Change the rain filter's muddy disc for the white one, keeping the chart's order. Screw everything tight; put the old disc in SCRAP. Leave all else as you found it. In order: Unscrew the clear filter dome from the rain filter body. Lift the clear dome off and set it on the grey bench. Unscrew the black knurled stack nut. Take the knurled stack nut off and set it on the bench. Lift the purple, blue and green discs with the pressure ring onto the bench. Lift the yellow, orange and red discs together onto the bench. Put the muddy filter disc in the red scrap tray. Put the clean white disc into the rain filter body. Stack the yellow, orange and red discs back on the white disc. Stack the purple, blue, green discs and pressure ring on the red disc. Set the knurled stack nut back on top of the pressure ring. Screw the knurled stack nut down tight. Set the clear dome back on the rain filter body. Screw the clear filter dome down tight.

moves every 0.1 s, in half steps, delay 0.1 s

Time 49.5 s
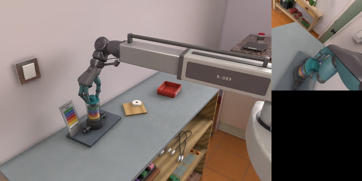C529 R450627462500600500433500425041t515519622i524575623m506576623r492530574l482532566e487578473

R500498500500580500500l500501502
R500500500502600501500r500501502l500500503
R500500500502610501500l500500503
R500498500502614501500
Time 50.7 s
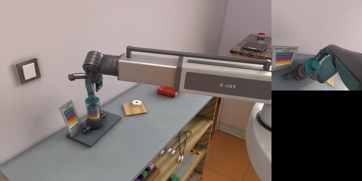C529 R450627462500600499483501599041t515520622i524575623m506576623r492531578l482532570e486578430

R499500502501616498500t500504500i500496500m500496500
R499500502501614498500t500505500m500495500
R499500502501586498500i500496500m500495500
R499500502499552497500t500504500i500496500m500495500
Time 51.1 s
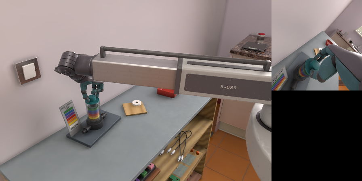C529 R450627462499600501559500581033t515524622i524572623m506572623r492531578l482532570e464578431

R499500502499520497500t500503500i500496500m500495500
R499500502499496497500t500499500i500496500m500495500
R499500502499468497500t500501500i500499500m500499500
R499500502498444499500t501509497i499497499m500497498r500500498l501500499
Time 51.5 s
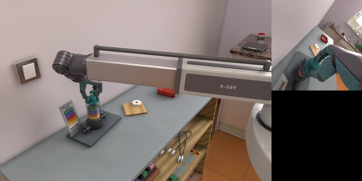C529 R450627462500600500567499574029t515524622i524568623m506568623r492531578l482532570e458578433

R500500500500420500500t501517495i499494498m500494497r500499496l501499496
R500500500500400500500t501513497i499494499m500494498l502499496
R499498502500390500500t500512497m500493498r500499496l502499496
R501498503499386502500t500513496i499492499m500492498r500499496l502500496
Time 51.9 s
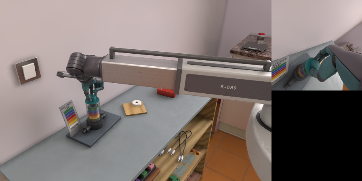C529 R450627462501600500511500599027t516527621i524569623m506568623r492530575l483531567e472578429

R501500503499386502500t500516495m500491497r500499496l501499496
R500500500499386502500t501517495i499492498r500499496l501499496
R500500500500388500500r500499496l500499496
R499500502498386499500r500499496
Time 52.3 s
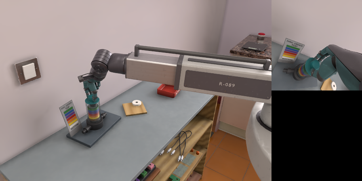C529 R450627462501600500436500577026t515527622i524568623m506568623r492529571l484530561e493578434

R499502502497386501500i499491498r500499496l500500498
R499502502497386501500t500516495r500499496l500501498
R499502502496388500500
R499502502496384498500
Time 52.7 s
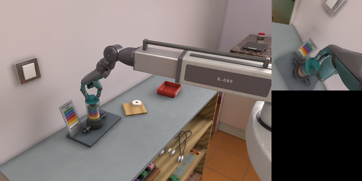C529 R450627462501600502400501505026t515527622i524568623m506568623r492528567l483530558e501578450

R500502500496384498500r500501497
R498502499496386498500t501514496i499493499m500492498r500500498
R499502502496414498500t500506499i499497500m500497499r500500499
R500502500496446498500t501500500i500501500m500501500r500500501
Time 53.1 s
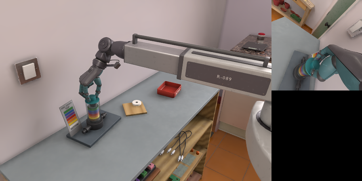C529 R450626462500600502427501432026t515526622i524568623m506567623r492528565l483531557e492578469

R500502500496480498500r500500501
R500502500496504498500t500500499i500501500m500501500
R500500500498532499500t500500499i500501500m500502500
R500500500500556500500t500498500i500503500m500503500
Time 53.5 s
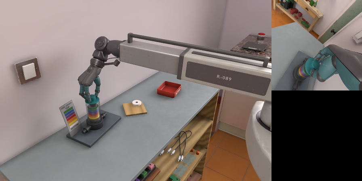C529 R450626462500600500434500425030t515525622i524569623m506569623r492528566l483531557e487578473

R500500500500580500500t500495500i500506500m500506500r500500503l500500502
R500500500500600500500t500495500r499501506l500499505
R500498500502612501500i500503500l499501509
R500498500502614501500t500499500r499502507l500501509
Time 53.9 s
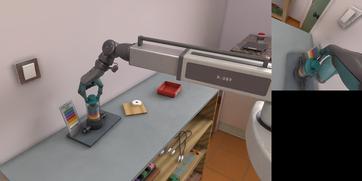C529 R450627462501600500403501476040t515520622i524575623m506575623r492528570l483530561e497578463

R500498500502616501500r500502505l500501505
R498498499504614502500r500502504
R497498501504614502500r500501502l500501502
R497498501504616502500l500501504
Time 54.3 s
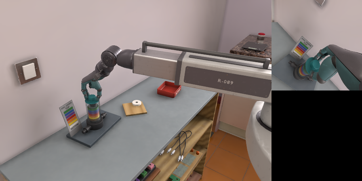C529 R451627462501600499416501555041t515520622i524575623m506575623r492531577l483531567e500578444

R496498503502616501500
R496498503502614501500
R496500503503614499500
R499500502503616499500m501499500
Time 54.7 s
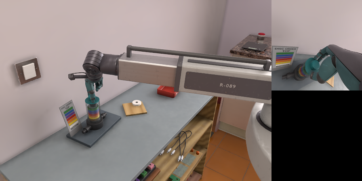C529 R450626462500600499483501599041t515520622i524575623m506575623r491531578l482532570e486578431

R499500502503616499500t500504500i500496500m501496500
R499500502501614498500m500495500
R499500502501586498500t500504500i500496500m500495500
R499498502501552498500t500503500i500496500m500495500
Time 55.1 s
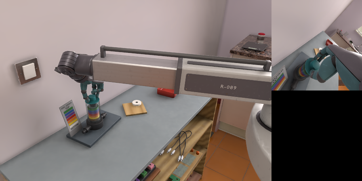C529 R450627462499600500559501581034t515523622i524572623m506571623r491531578l482532570e464578431

R499498502499520497500t500503500i500496500m500495500
R499498502499496497500t500503500i500496500m500495500
R499500502499470497500t500501500i499496500m500500499
R499500502500446500500t500505499i499498500m500497499
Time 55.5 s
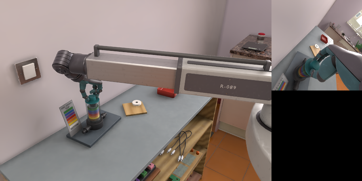C529 R450626462500600500567500575029t515524622i524568623m506568623r491531578l482532570e459578433

R500500500500422500500t501512497i499495499m500494498r500499496l501500497
R500500500500400500500t501518494i499492498m500490497l501499496
R499500502500390500500t501517495r500499496
R499500502500386500500t500517495i499490498m499489496r500499496l501499496
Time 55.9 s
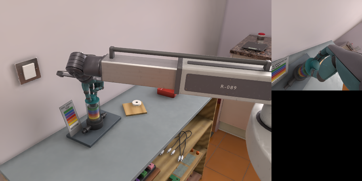C529 R450627462501600500512500599026t516527621i524568623m506568623r492530576l483531567e472578429

R500500500500388500500r500499496l501500496
R500500500497388501500i499491498r500499496l501500496
R502500501497388501500r500499496l501500496
R501500503497386501500r500499496l501500496
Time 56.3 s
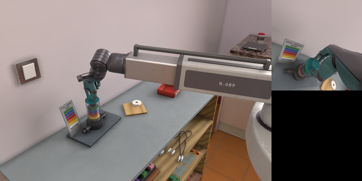C529 R450626462501600500437501577026t515527622i524568623m505567623r492529571l483531562e492578434

R501502503497388501500r500499496
R499502502497388501500r500499496l500500497
R500502500497388501500r500500496
R500502500497388501500
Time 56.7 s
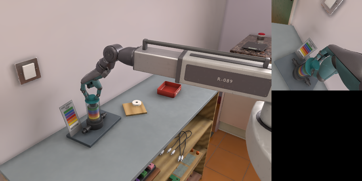C529 R450626462501600501400501508026t515527622i524568623m505567623r492528567l484531558e501578450

R499502502496386498500
R499502502496390498500r500500497
R499498502496414498500
R500494500496448498500
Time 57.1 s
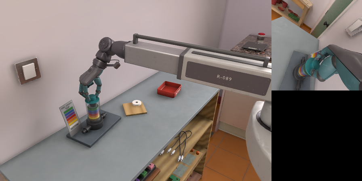C529 R450626462500600501424501435026t515527622i524567623m505567623r492528565l483531556e492577468

R500494500496476498500
R500494500498492499500
hold
Rt499518494m501490497r500501498
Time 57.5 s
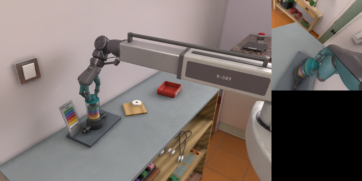C529 R450626462500600500436500423026t515526622i524567623m505567623r492528564l483531556e487577473

Rt499515495i499492498m501492497r500501499
R500498500t500506498i499497499m500496499
R500502500500502500500t501500500i500501500m499500500r500499500
R500504500500506500500t501500500r500499500
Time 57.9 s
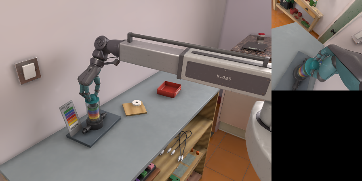C529 R450626462500600500435500424027t515525622i524567622m506567623r492529564l483531556e487577473

R501504503500512500500t501500500i500501500m500501500
R499502502500528500500t501500500i500501500m500501500
R500502500500548500500t500498500i500503500m500503499
R500500500500570500500t500494499i500507500m500507499r500500502l500500502
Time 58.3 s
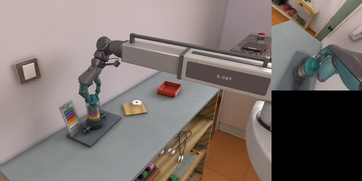C529 R450626462500600500425500434030t515524622i524569623m505569623r493528565l483531556e489578471

R502500501502588501500t500494500i500506500m500507500r499501505l499500505
R500500500502596501500t500496500m501504500r499501506l499501510
R500498500502598501500t500499500r499503507l499501507
R500498500502598501500t500501500r500502506
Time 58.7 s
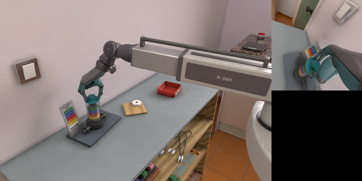C529 R450626462501600500400501491042t515518622i524575623m506576623r492529571l482531563e499578459

R500498500504598502500r500502505l500501502
R497498501504598502500r500501504l500501505
R497500501504600502500
R497500501502600501500l500500504
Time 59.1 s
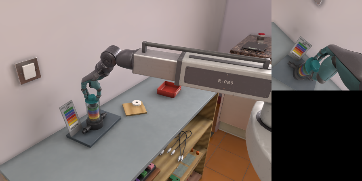C529 R450626462501600499418501558041t515519622i524576623m506576622r492531577l482532568e500578443

R497500501502598501500t500501500
R497498501503600499500t500504500i500497500m500496500
R499500502503598499500t500505500
R499500502503576499500i500497500m500496500
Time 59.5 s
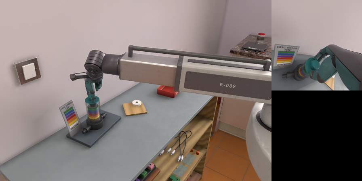C529 R450626462500600499476500597037t515522622i524574623m506574622r492531578l482532570e487578431

R499500502501546498500t500504500i500497500m500496500
Rt500503500i500497500m500496500
R499500502501496498500t500504500i500497500m500496500
R499500502501472498500t500499500i500497500m500501500
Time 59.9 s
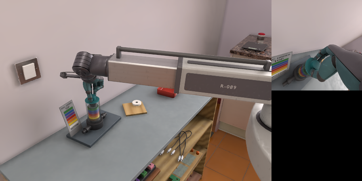C529 R450626462500600500504500600030t515525622i524570623m506570623r492531578l482532570e478578428

R499500502500452500500i500497500
R501500503498430499500i500497500
R502500501498412499500t500506499i499500500m500497500
R502500501500404500500t501513497i499496499m500493498r500499496l501500497
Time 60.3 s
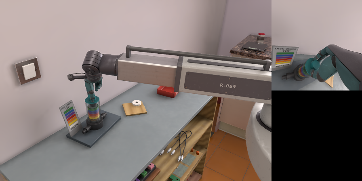C529 R450626462501600500465500594030t515524622i524569623m506571623r492531578l482532570e486578430

R500500500500402500500t501519494i499492498m500490497l502499496
R499500502497400501500i499491498r500499496
R501500503497402501500i499491498m500490497r500499496l502500496
R501500503497400501500t501516495r500499496l502500496
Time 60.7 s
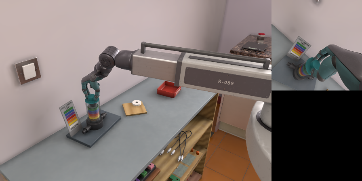C529 R450626462501600500412501548026t516528621i524568623m506569623r492530575l483531566e498578441

R499500502497402501500r500499496l501499496
R499502502497400501500r500499496l501499496
R499502502498400499500
R499502502498400499500r500499496l500500497
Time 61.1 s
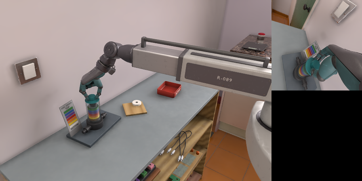C529 R450626462500600501402501479026t516527622i524568622m506569623r492529570l484530561e500577457

R497502501498402499500
R497498501496424498500r500499496l500500498
R498494499496454498500
R500494500498478499500
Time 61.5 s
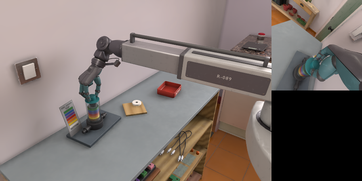C529 R450626462500600501431500427026t516527622i524568622m507568623r492528567l483530558e489577471

R500494500t500518494i499493499m499492497r500500497l500501499
hold
hold
R500498500t500511497i499496499m500495498r500500499
R500502500500504500500t500502500i500499500m500499500r500500501l500500501
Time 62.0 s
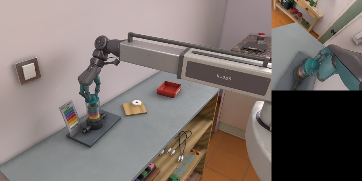C529 R450626462500600500436500423026t516527622i524568623m506568623r492528564l483531556e487577473

R500502500500508500500t500499500i500501500m500501500
R500502500501514498500
R499502502501532498500t501499500i500501500m500501500
R499502502500552500500i500502500m500501500
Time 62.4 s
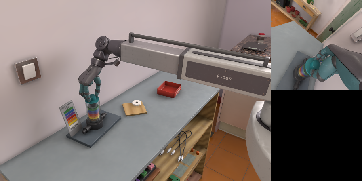C529 R450626462501600500430501429030t515525622i524569623m506569623r492528565l483531557e488577472

R500500500499572502500t501496500i500505500m500504500
R500500500502588501500t500495500i500506500m501506500r500501505l500500502
R500500500502596501500t499495500l500499506
R500498500502598501500t499498500i500501500r499502508l500501510
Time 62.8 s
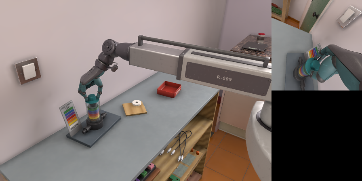C529 R450626462501600500403501476039t516521622i524575623m506574623r492528568l483531558e497577463

R500498500502600501500m500501500r499502508l500501510
R500498500504600502500i499500500r499502505l500501506
R498500499504600502500r500501503l500501505
R497500501504598502500i500501500l500501502
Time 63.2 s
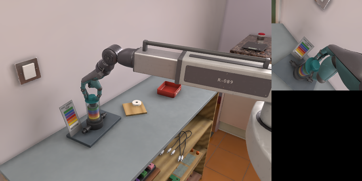C529 R451626462501600499411501546041t515519622i523575623m507576623r491531577l482531568e500577446

R497500501502598501500l500501502
R499498502503598499500t500502500i500499500m500498500
R498500504503600499500t500506500i500496500m500495500
R498500504503596499500
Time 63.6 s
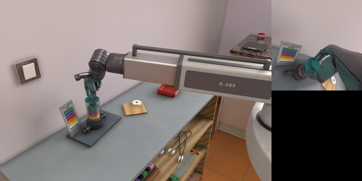C529 R450626462500600499462501592040t515520622i523575623m506575623r492531578l482532570e491577433

R499500502503570499500t500505500i500496500m500495500
R499500502501540498500t500504500i500496500m500495500
R499500502501512498500t500499500i500496500m500495500
R499500502501492498500t500499500i500496500m499500500
